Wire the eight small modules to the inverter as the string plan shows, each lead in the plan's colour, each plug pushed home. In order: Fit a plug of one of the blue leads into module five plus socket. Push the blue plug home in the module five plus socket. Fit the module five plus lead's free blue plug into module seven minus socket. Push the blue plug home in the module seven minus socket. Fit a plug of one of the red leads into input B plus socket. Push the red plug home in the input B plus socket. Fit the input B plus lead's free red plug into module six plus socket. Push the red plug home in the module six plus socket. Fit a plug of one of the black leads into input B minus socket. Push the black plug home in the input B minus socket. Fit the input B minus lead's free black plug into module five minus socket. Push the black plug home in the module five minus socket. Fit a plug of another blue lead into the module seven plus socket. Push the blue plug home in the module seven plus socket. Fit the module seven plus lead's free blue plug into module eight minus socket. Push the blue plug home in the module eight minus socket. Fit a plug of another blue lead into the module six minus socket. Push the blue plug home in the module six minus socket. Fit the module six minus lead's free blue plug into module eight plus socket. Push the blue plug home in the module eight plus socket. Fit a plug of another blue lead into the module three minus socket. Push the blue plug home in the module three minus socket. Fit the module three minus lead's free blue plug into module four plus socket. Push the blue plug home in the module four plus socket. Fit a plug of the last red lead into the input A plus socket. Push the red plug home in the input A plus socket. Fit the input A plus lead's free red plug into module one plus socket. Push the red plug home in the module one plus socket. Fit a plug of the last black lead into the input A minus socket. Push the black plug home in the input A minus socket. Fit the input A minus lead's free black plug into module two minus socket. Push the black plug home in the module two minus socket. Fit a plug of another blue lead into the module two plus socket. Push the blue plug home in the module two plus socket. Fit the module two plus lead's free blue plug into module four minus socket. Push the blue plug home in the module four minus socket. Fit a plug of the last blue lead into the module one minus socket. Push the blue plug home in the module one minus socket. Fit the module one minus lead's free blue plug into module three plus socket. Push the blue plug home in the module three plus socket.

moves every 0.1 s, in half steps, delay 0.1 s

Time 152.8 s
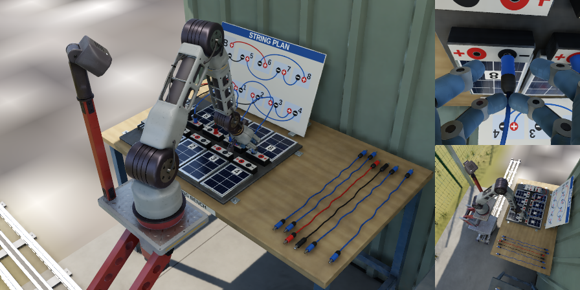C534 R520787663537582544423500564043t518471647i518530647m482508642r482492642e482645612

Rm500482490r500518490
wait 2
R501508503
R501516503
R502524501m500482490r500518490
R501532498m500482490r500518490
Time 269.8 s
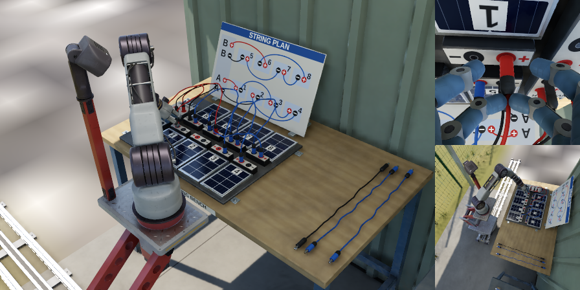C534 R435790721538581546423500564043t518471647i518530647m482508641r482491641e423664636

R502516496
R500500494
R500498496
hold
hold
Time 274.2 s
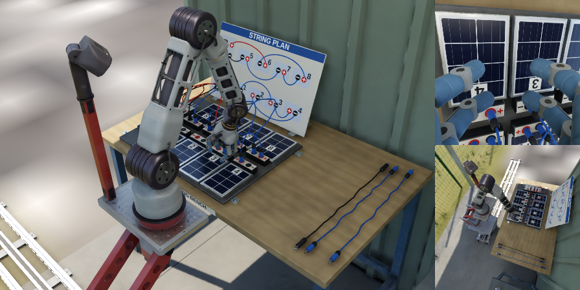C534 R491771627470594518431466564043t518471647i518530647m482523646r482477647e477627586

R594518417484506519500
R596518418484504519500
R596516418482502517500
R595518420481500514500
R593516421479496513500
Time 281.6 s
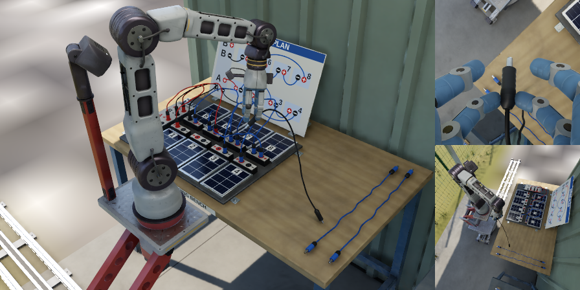C534 R517695577488598481496518598043t518471647i518530647m482514645r482486645e443611548

R477476536507498494500
R477478536507498494500
R476476533507498492500
R476476533507498492500
R475476535509498495500
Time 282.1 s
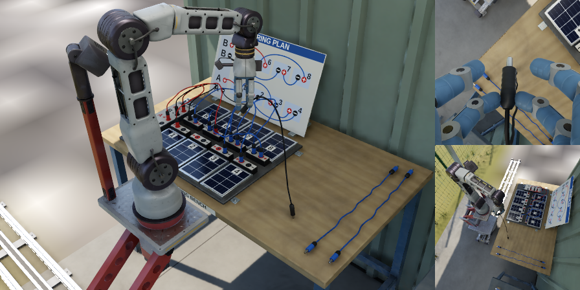C534 R511689586495599487495513599043t518471647i518530647m482514645r482486645e436612544

R475478535509496495500
R476478533509496495500
R473478534508496497500
R475480535508496497500
R473480534508496497500
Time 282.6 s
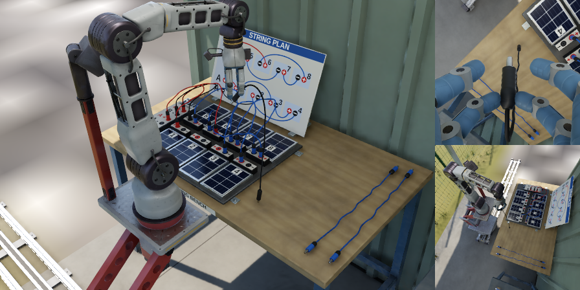C534 R505683595499600494493506600043t518471647i518530647m482514645r482486645e432612540

R473482534508496497500
R470484535507496499500
R469484535512494498500
R465486538518490499500
R457484543528482496500
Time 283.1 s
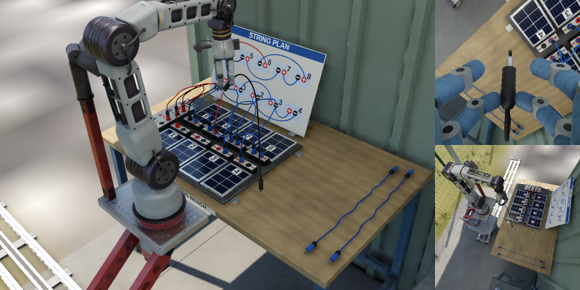C534 R497679604502600502488498599043t518471647i518530647m482514645r482486645e430612536

R447486550536476495500
R439488553543472496500
R438494557542472498500
R436496556540472497500
R436498556538474498500
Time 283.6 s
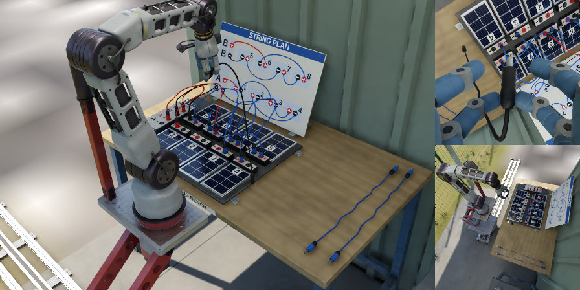C534 R483676619501594534467468589043t518471647i518530647m482514645r482486645e422615525

R436498556536474497500
R437500559535474499500
R437502559533476498500
R438506561530478499500
R438510563528478501500
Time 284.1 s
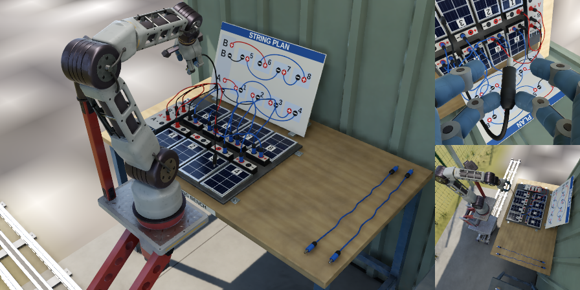C534 R466675634493580559449446567043t518471647i518530647m482514645r482486645e421618517

R439514564525480502500
R442522563521482502500
R442530563516484502500
R442544569514486503500
R439558575511490500500
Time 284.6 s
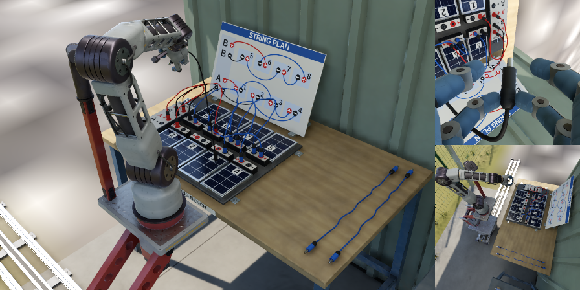C534 R451680650482568571441435547043t518471647i518530647m482514645r482486645e429616518

R441576582507492499500
R441592582502496494500
R447608582497500490500
R452614575495502485500
R458620576490504481500
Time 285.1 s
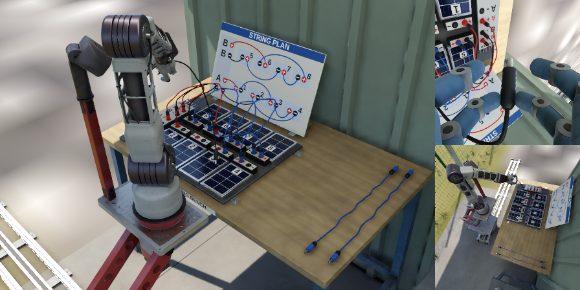C534 R436702671483567572436437544043t518471647i518530647m482514645r482486645e439612541

R460618572488506476500
R462604567488506476500
R467588554490504477500
R472580553490504477500
R468590563485508472500
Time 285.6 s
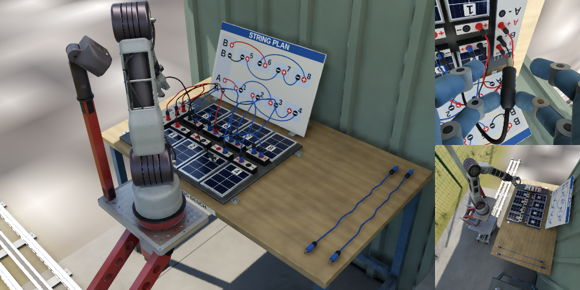C534 R428729687500575566427455552043t518471647i518530647m482514645r482486645e437615575

R465604576483510467500
R463612586481512466500
R467612592483514467500
R470608596482516469500
R472602596483518472500
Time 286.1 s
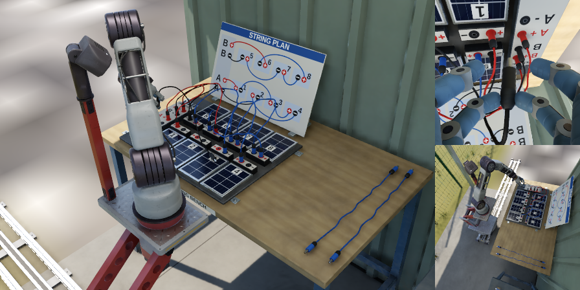C534 R420756707528581552425485564043t518471647i518530647m482514645r482486645e422633609

R476590592487520479500
R481580583488518487500
R490572567490514492500
R494568552493510495500
R498558532496506498500
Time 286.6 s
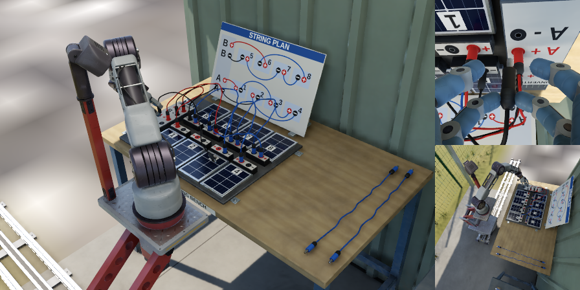C534 R415779726546581535434505575043t518471647i518530647m482514645r482486645e410665634

R504546517
R504524506
hold
R500500500
hold
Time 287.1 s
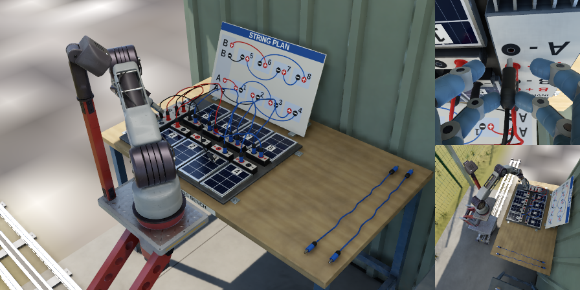C534 R415786730547582533436506576043t518471647i518530647m482514645r482486645e409675639

hold
hold
hold
R496506498
R494512498
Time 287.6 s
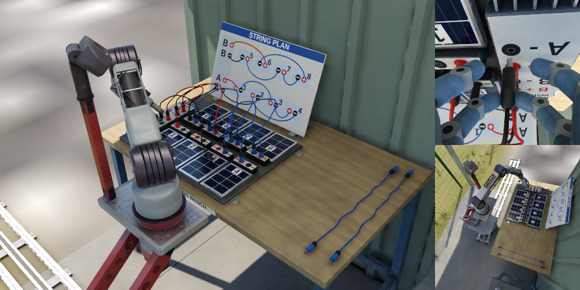C534 R415787729547582534436506576043t518471647i518530647m482514645r482486645e409675639

R494514498
R498510499
R500508500
R500508500
R500508500
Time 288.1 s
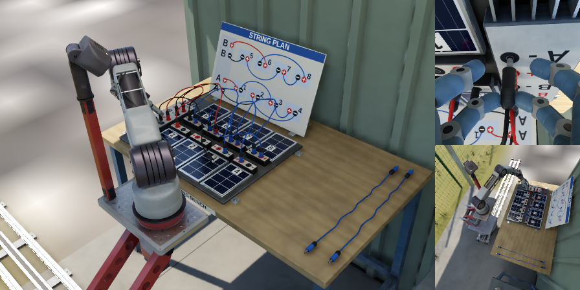C534 R415789729547582534436506576043t518471647i518530647m482514645r482486645e409677639

R500508500
hold
hold
hold
R500506500
R500510500
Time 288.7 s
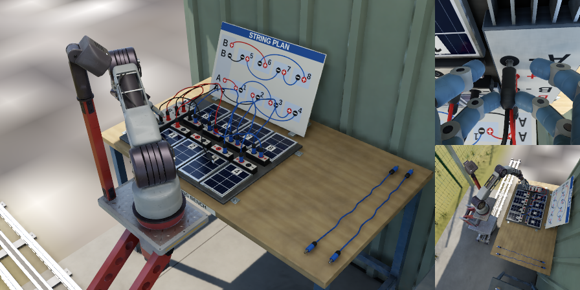C534 R415791729547582534436506576043t518471647i518530647m482514645r482486645e409678640

R500514500
R500516500
hold
R502508501
hold
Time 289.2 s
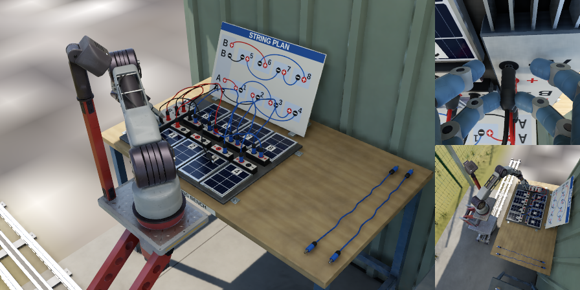C534 R415792729547581534436506576043t518471647i518530647m482514644r482486645e408679640

hold
Rm500502499r500498499
Rm500510499r500490499
Rm500509498r500491498
Rm500509498r500490498
Rm500506501r500494501
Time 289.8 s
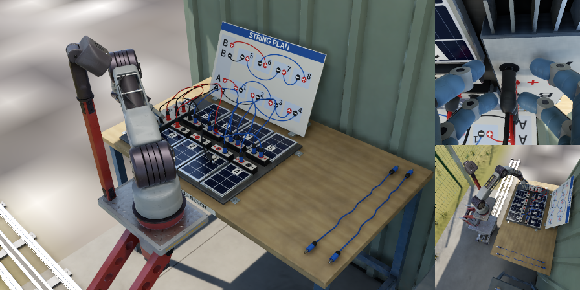C534 R415793729547581534436506576043t518471647i518530647m482520643r482480643e408680641

Rm500502503r500499503
Rm500499504
hold
Rr500502502
Rr500501501
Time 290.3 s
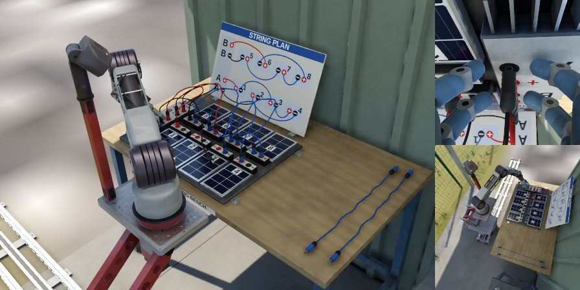C534 R415793729547582534436506576043t518471647i518530647m482524646r482476646e408680641

hold
Rr500501500
R500496500
R500480500505500504500
R500464500510500508500
R500468500
hold
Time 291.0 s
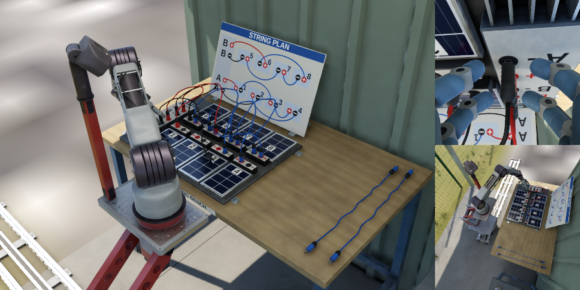C534 R415789729545582536435502576043t518471647i518530647m482523646r482477647e409676639

hold
hold
Rm500490501r500508500
Rm500480493r500520493
Rm500480493r500520493
Rm500481491r500519491
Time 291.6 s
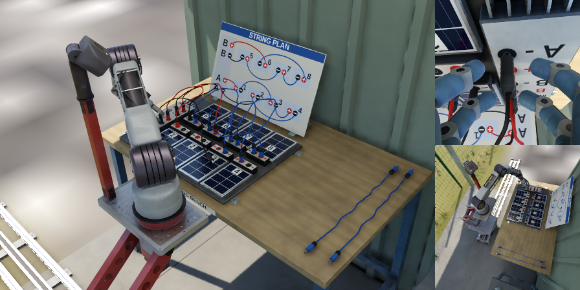C534 R415788729544582537435500576043t518471647i518530647m482515646r482484646e410674639

Rm500482490r500518490
Rm500482490r500518490
hold
Rm500482490r500518490
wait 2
R502508501
R502516501
R504524502
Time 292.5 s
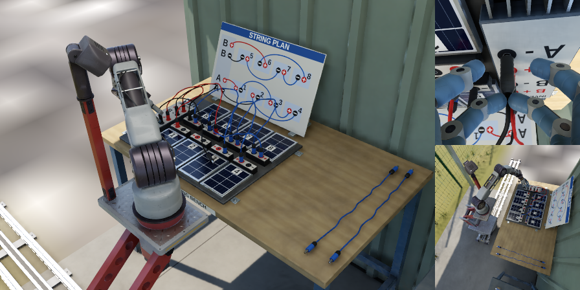C534 R415788730544582537435500576043t518471647i518530647m482508642r482491642e410674639

R503532499499500502500r500518490
R505536498
R503536497
hold
R503530497
